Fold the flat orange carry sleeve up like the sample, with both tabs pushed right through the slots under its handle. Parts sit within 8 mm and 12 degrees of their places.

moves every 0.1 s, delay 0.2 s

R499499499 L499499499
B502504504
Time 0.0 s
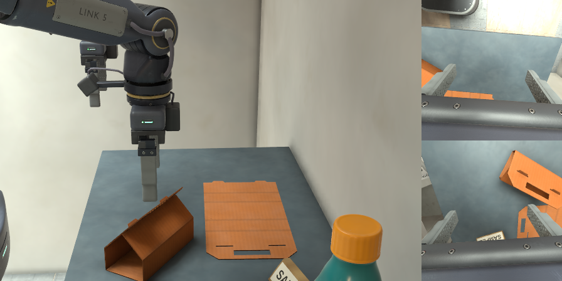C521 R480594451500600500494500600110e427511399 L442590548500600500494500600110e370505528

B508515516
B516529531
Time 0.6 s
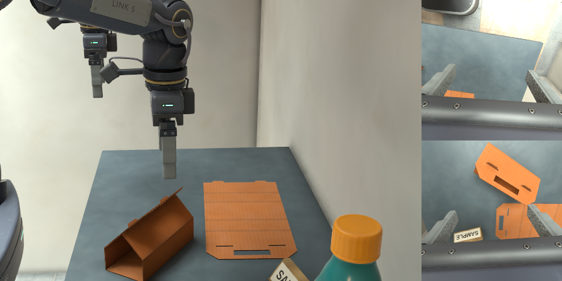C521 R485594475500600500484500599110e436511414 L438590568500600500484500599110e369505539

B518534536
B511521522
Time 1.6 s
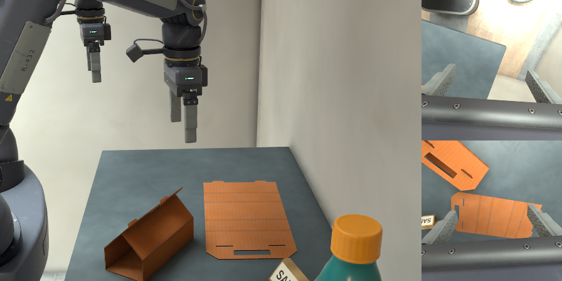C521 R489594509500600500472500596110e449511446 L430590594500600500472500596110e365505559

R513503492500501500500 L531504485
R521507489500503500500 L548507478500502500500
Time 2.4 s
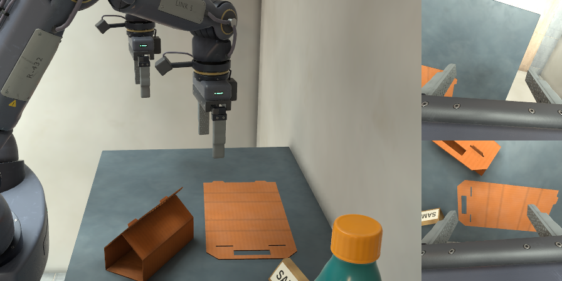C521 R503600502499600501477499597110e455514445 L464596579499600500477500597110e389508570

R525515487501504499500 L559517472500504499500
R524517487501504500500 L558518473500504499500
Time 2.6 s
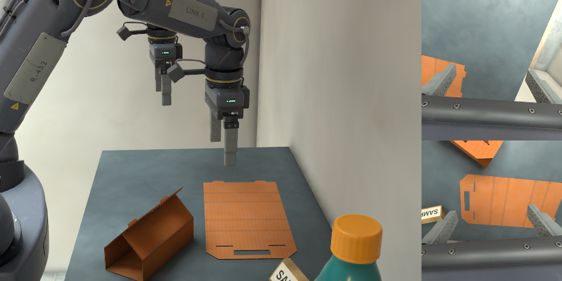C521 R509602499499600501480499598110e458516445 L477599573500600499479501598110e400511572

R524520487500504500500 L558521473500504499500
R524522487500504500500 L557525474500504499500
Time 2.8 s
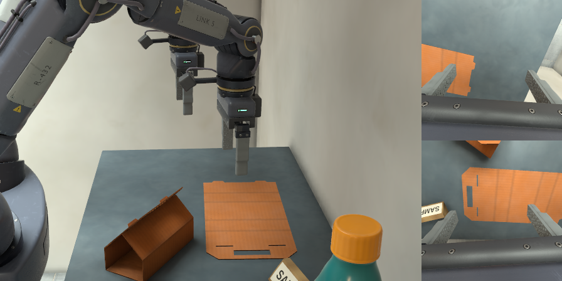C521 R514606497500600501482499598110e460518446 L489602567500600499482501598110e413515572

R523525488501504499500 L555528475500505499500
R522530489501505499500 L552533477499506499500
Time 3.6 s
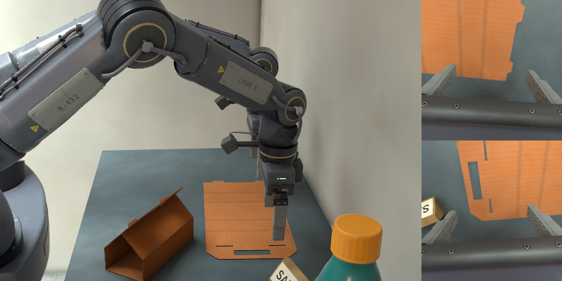C521 R532634488499600502496498600110e475534448 L530633549499600497496503600110e454550559

R499506500
hold
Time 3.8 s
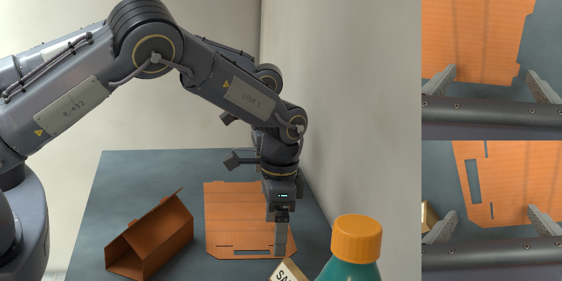C521 R532641488499600502496498600110e478538450 L532641548500600497496503600110e457556557

hold
hold
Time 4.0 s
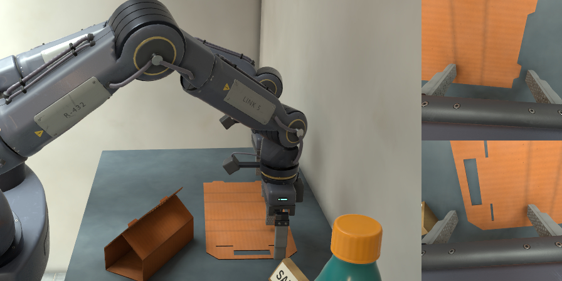C521 R532642488500600502496498600110e479538450 L532641548500600497496503600110e457557557

hold
R499498500 L498499500
L498498500
R498498500
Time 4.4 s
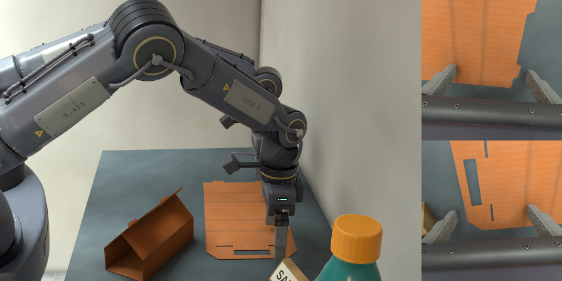C521 R532642488500600502496498600110e479538450 L532641549500600497496503600110e457557557

hold
hold
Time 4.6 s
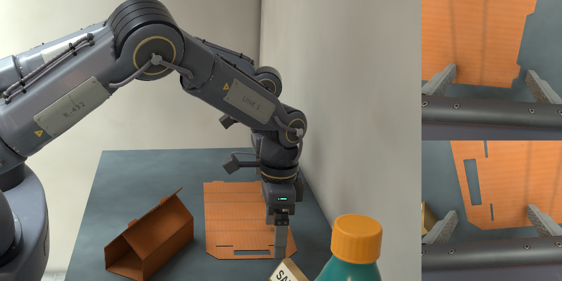C521 R532641488500600502496498600110e479538450 L531641549500600497496503600110e457557557

hold
R500506503 L499507499
R500512506500501500500 L500513498500501500500
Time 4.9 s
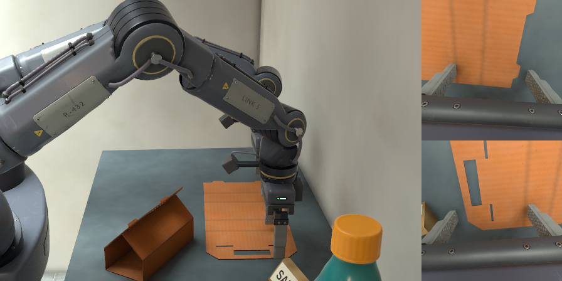C521 R532641488500600502496498600110e478538450 L531641549500600497496503600110e457557557

R500511507 L500512496
R500503507 L499504494
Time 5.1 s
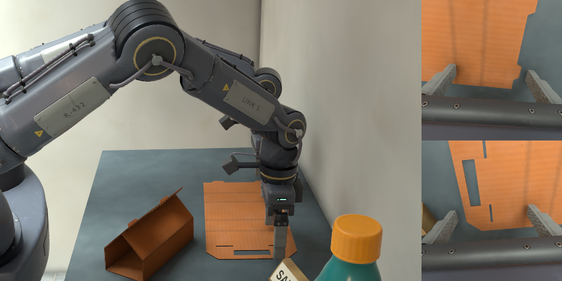C521 R532643489500600502496498600110e479539450 L531643548500600497496503600110e457557557

R499501506 L499501492
R499500505 L499501493
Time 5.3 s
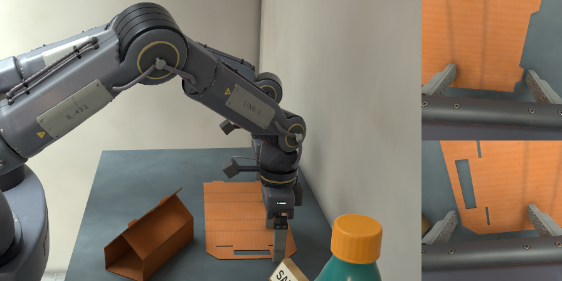C521 R532644490500600502497498600110e480540452 L532644548500600498497502600110e458559557

R499497504497500500500 L499498495502500500500
R499493503495500499500 L499495496504500500500
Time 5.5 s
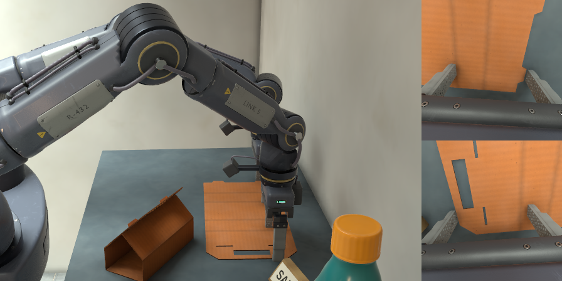C521 R533644491500600502497498600110e480541453 L532644547500600498497502600110e458559556

R499488503 L499492496502500500500
R499486502501499500500 L499490497498500500500
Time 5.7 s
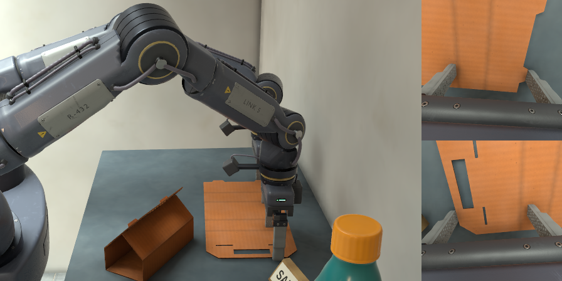C521 R533644491500600498497502600110e480541454 L532644547500600501497499600110e458558555

R499492499505499500500 L498494500496500500500
R499502495506500500500 L499501504496500500500
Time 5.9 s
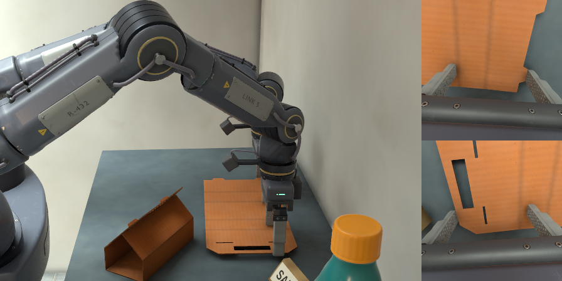C521 R533642491500600496497504600110e479540455 L532643547500600502496498600110e458558554

R499509494 L499506505
R499511497 L499508503
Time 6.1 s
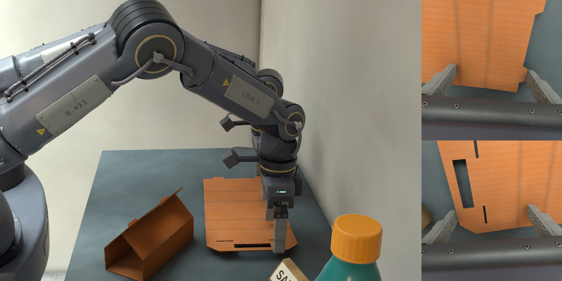C521 R532641491500600500496500600110e478539454 L532642547500600499497501600110e458557555

R499508501 L499505499
R499503503 L499502496
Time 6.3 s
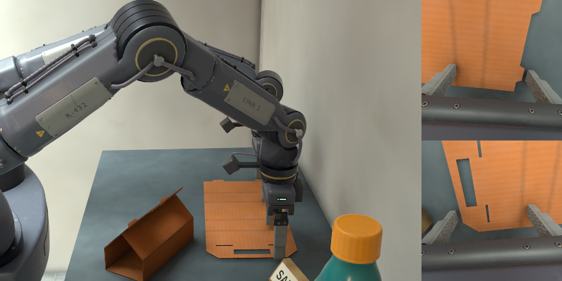C521 R533643490500600502497498600110e479539452 L532644548500600498496502600110e458558556

R499501505 L499501494
R499500506 L499501493
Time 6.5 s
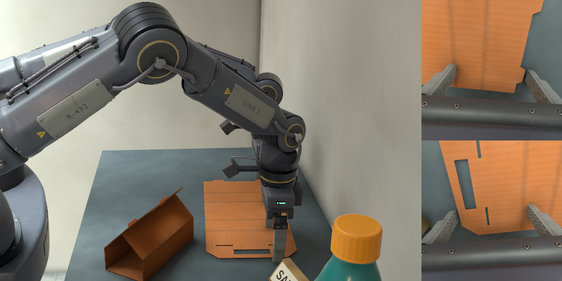C521 R533644490500600502497498600110e480540452 L532644548500600498496502600110e458559556

R499497505502500500500 L499500495502500500500
R499491504503500500500 L499498497506500500500
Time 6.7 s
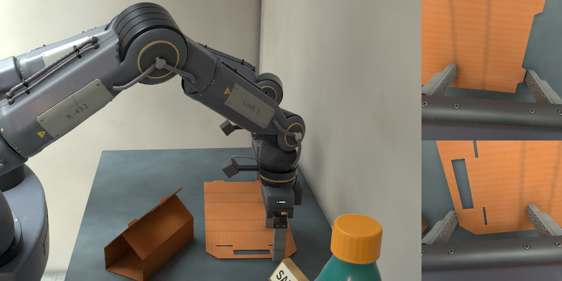C521 R533644491500600502497498600110e480541453 L532644547500600498496502600110e458559556

R499482505506500500500 L499497496509500500500
R499475507510499500500 L499497496510500500500
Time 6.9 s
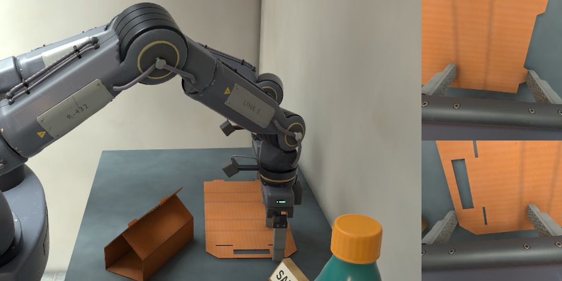C521 R533644491500600502497498600110e480541453 L532644547500600501496499600110e458559555

R499468513516499500500 L498499496507500500500
R498464518519500500460
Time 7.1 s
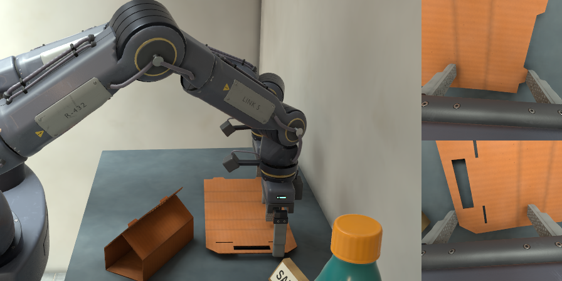C521 R533641491500600505497495600110e479539451 L532643547500600505496495600110e459558553

R498463522517500500460
R498465522514499500460
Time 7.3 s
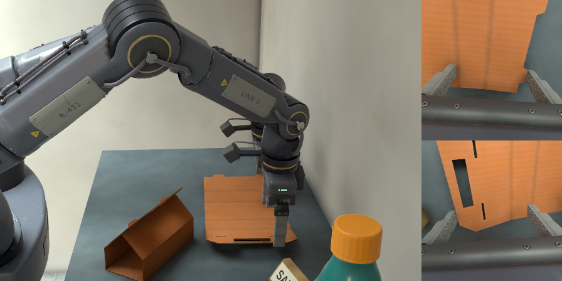C521 R533634492499599517497483598110e478536446 L532642547500599512496488599110e459557550

R498469518511500500500
R499473512507500500460e497497491
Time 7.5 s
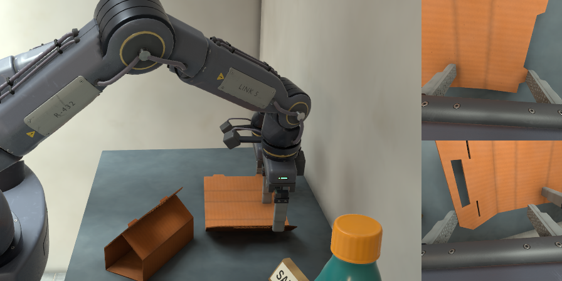C521 R532626497499596527497473596103e476534441 L532642547500599511496489599110e459557550

R498482511502500500460
R499491510499500500460 L499502498
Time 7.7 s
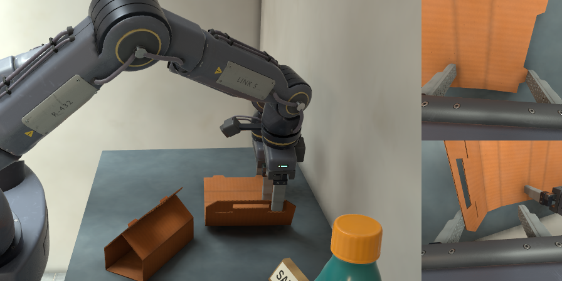C521 R532620500499594534497466594074e475532439 L532643546500599511496489599110e459557550

R499496507499500500460
R499499503499500500471
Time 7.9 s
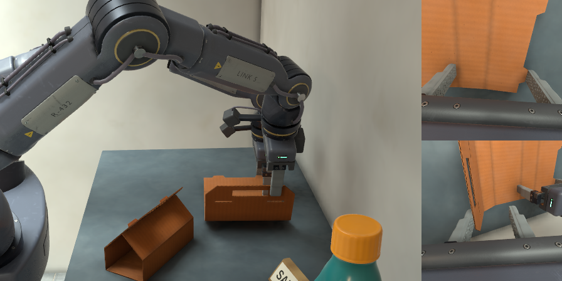C521 R532617501499594534497466594053e474532438 L532643546500599511496489599110e459557550

R499500500500500500500
R499500500500500500490
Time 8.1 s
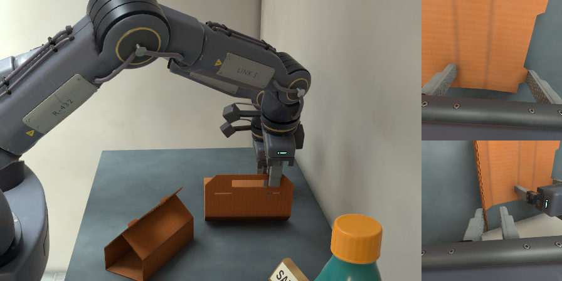C521 R532617503499594533497466594024e474532439 L532643546500599511496489599110e459557550

hold
hold
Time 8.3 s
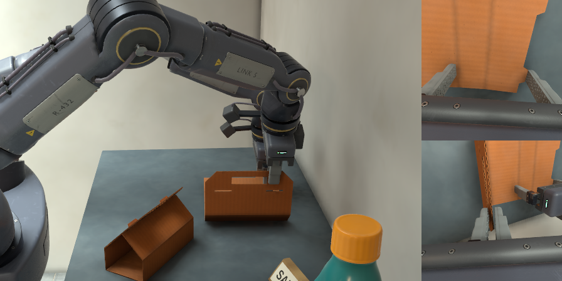C521 R532617503499594533497467594009e474532440 L532643546500599511496489599110e459557550

hold
hold
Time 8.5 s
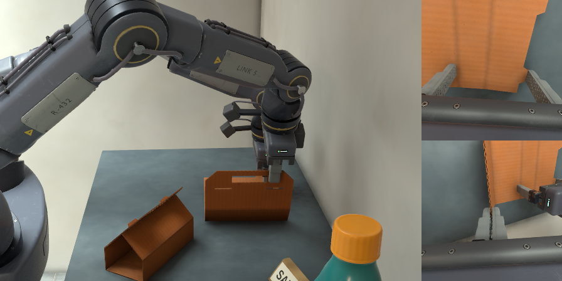C521 R532616502499595532497468595002e474531440 L532642546500599511496489599110e459557550

hold
R498497507503496500500 L492497496497496504500
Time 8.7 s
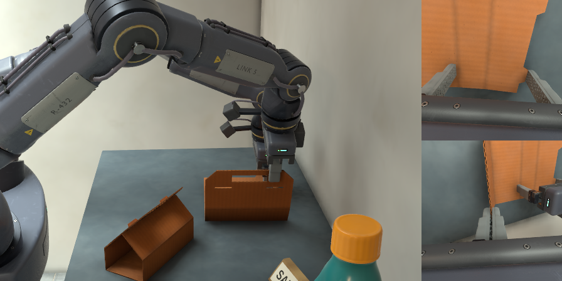C521 R532616502499595531497469595001e474531440 L532642546500599511496489599110e459557550

R497491510503491500500 L484490495494491507500
R495488513503485500500 L474482499490485511500
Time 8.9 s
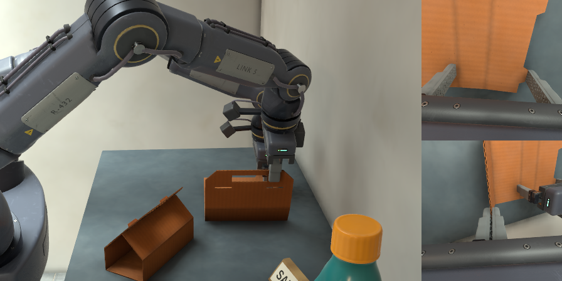C521 R532616502499595531497469595001e474531440 L532642546500599511496489599110e459557550

R493487515503482500500 L467475505486482513500
R492489517505480501500 L464473508484481514500
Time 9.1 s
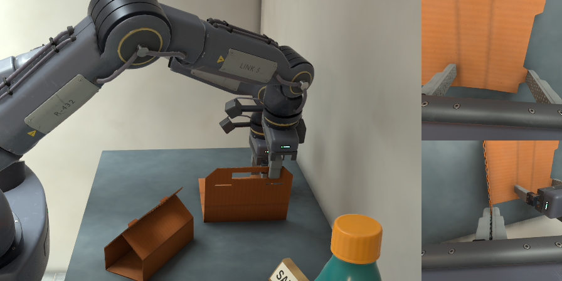C521 R532614504496595532489468594001e474532440 L528640545493600505488494599110e459557551

R492492518505480501500 L463472508483481513500e485490536
R491496519504480501500 L464474504482481512500
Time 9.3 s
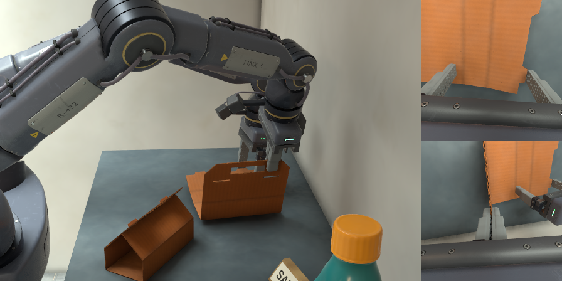C521 R531612506493595532480467592001e475533441 L523637546485599497478500598110e457554556

R489498522502479500500 L464477503482481512460
R487500524500479499500 L467485500484482512460
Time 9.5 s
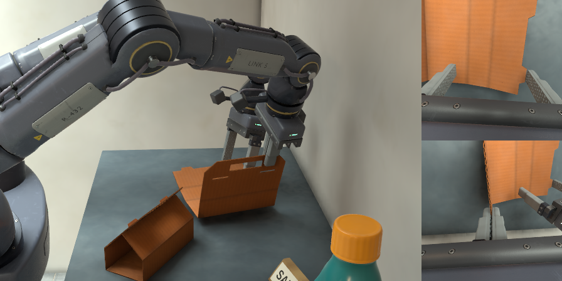C521 R530610509487594533467465588001e477535443 L516632548478596483465509593110e453552562

R486501525498480498500 L471492499485483512460
R483504527496480496500 L474498499485483511500
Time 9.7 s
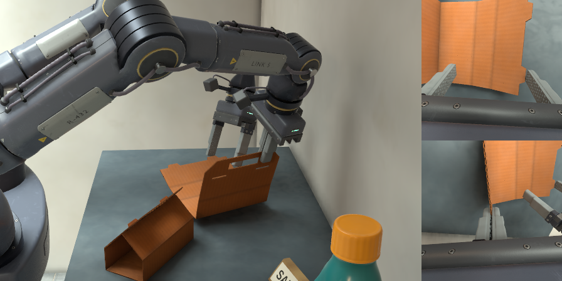C521 R528610514482594530452465580001e479538446 L507626549473590465449518584110e449549570

R480505527494480493500 L478501501485484510460
R476505528492479490500 L479504502487483512460
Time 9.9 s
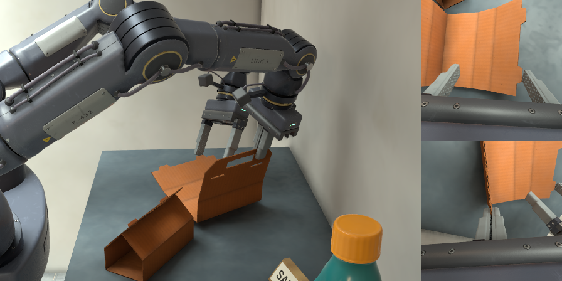C521 R525611519480595525440468573001e479540451 L501625549471583453438521575092e446548575

R474504527490479489500 L481505502489483514460
R478504523490480487500 L483506502493483515472
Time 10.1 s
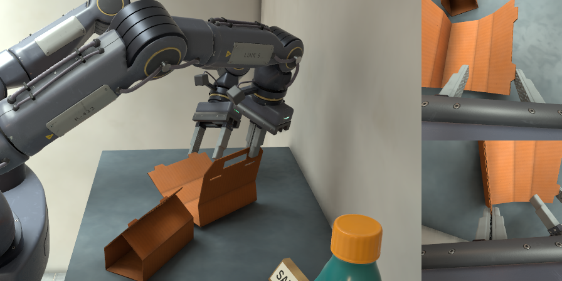C521 R521612524483597516428476566001e478540457 L497626550471575441428523565063e443549580

R482503520491480486500 L486506502497483515500
R488501516493482485500 L488505499501483514500
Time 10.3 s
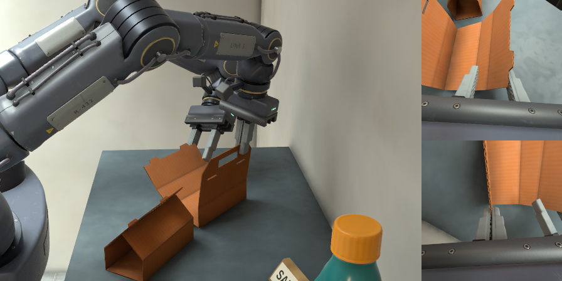C521 R516613530490599507418488556001e475539463 L493627550471568433419519555034e441551584

R492502512494484486500 L492504498504485512472
R497502507497490491500 L496502498503491507500
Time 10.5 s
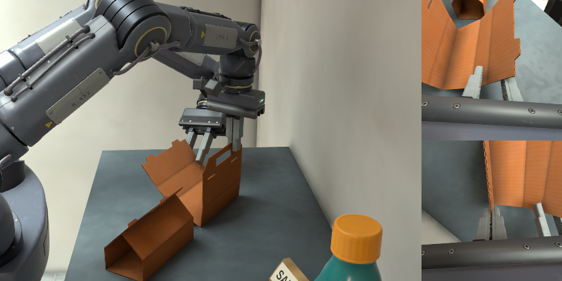C521 R513613534501600500411501545001e472537469 L490629551472564428411511544028e439551587

R499502502
hold
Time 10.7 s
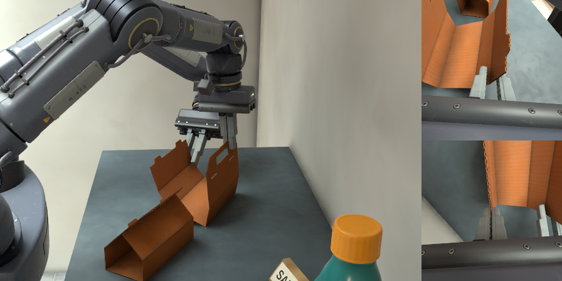C521 R512614536508600497408509537001e468535472 L489629550474564427407504536015e438550587

R500500499500499500500 L498499499501499501500
R499498502500494499500 L495497498502494505500
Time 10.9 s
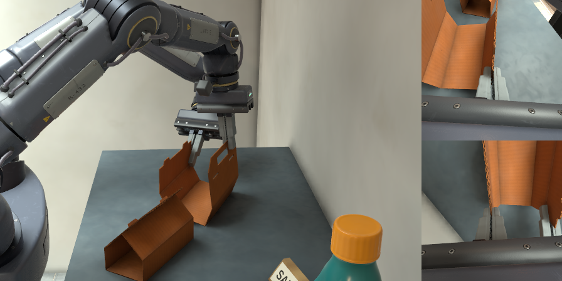C521 R512614537511599496407512534001e468534473 L489630550475564427406502534003e438550587

R497496506500488498500 L493496497503488509500
R496494507500485498500 L493494495503485512500
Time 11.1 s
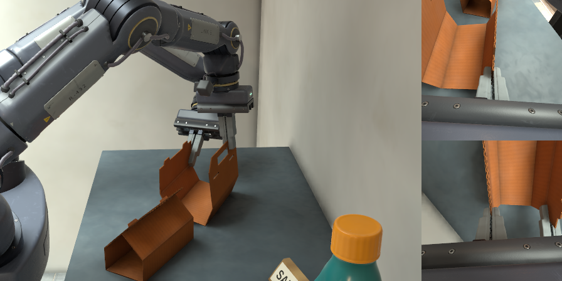C521 R512614537511599496406511532001e468535473 L489630550476564427405501532002e437549587

R496493507499486498500 L494493495503486512500
R498494504499490498500 L496494497502491508500
